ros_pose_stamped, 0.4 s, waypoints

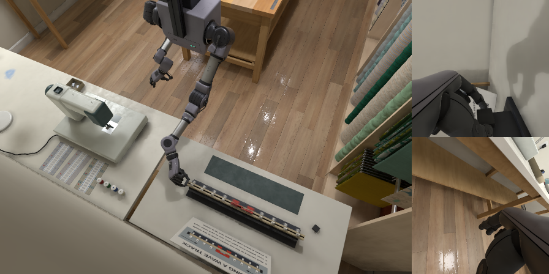R 105 -268 798, -30 -14 -94, 75 -65 -14, 96, tips 15 -12 123, 26 105 124, 5 106 125, -16 106 122, -40 102 103. L 694 356 957, 2 83 -56, -98 -10 -18, 15, tips 14 -26 125, 22 -65 126, 5 -46 63, -12 -43 56, -28 -40 51. Base. Camera 953 710 2207, -38 -28 -88, -51 86 -5
right_pose: {position: {x: 0.1052, y: -0.2682, z: 0.7975}, orientation: {x: 0.892, y: 0.419, z: -0.167, w: 0.002}}
right_gripper: {position: 0.0960}
right_thumb: {thumb_x: 0.0150, thumb_y: -0.0121, thumb_z: 0.1231}
right_index: {index_x: 0.0259, index_y: 0.1055, index_z: 0.1244}
right_middle: {middle_x: 0.0050, middle_y: 0.1063, middle_z: 0.1253}
right_ring: {ring_x: -0.0161, ring_y: 0.1062, ring_z: 0.1217}
right_little: {little_x: -0.0397, little_y: 0.1020, little_z: 0.1032}
left_pose: {position: {x: 0.6940, y: 0.3565, z: 0.9573}, orientation: {x: -0.684, y: 0.560, z: 0.290, w: 0.368}}
left_gripper: {position: 0.0147}
left_thumb: {thumb_x: 0.0144, thumb_y: -0.0257, thumb_z: 0.1250}
left_index: {index_x: 0.0221, index_y: -0.0653, index_z: 0.1263}
left_middle: {middle_x: 0.0050, middle_y: -0.0455, middle_z: 0.0626}
left_ring: {ring_x: -0.0118, ring_y: -0.0429, ring_z: 0.0555}
left_little: {little_x: -0.0277, little_y: -0.0399, little_z: 0.0507}
base: {forward: 0.0000, left: 0.0000, turn_left: 0.000}

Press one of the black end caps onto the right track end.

right_pose: {position: {x: 0.1054, y: -0.2684, z: 0.7969}, orientation: {x: 0.892, y: 0.419, z: -0.167, w: 0.002}}
right_thumb: {thumb_x: 0.0150, thumb_y: -0.0120, thumb_z: 0.1231}
right_index: {index_x: 0.0259, index_y: 0.1054, index_z: 0.1244}
right_ring: {ring_x: -0.0161, ring_y: 0.1062, ring_z: 0.1218}
left_pose: {position: {x: 0.6943, y: 0.3550, z: 0.9574}, orientation: {x: -0.687, y: 0.559, z: 0.289, w: 0.364}}
left_gripper: {position: 0.0244}
left_thumb: {thumb_x: 0.0155, thumb_y: -0.0182, thumb_z: 0.1240}
left_index: {index_x: 0.0232, index_y: -0.0729, index_z: 0.1252}
left_middle: {middle_x: 0.0050, middle_y: -0.0445, middle_z: 0.0671}
left_ring: {ring_x: -0.0118, ring_y: -0.0419, ring_z: 0.0595}
left_little: {little_x: -0.0272, little_y: -0.0384, little_z: 0.0542}
base: {forward: 0.0001, left: 0.0007, turn_left: 0.000}
